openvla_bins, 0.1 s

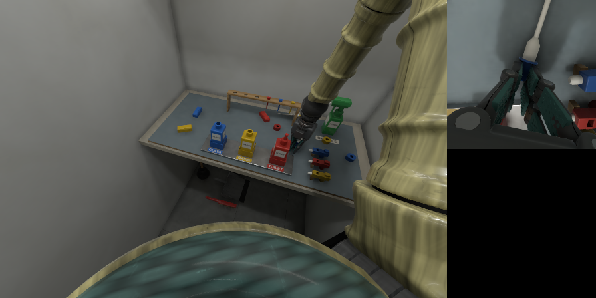R 333 -10 807, 0 65 76, 76 49 -42, 10. Camera 643, 0 -65 -76

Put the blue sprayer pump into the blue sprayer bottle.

128 125 124 128 128 128 0
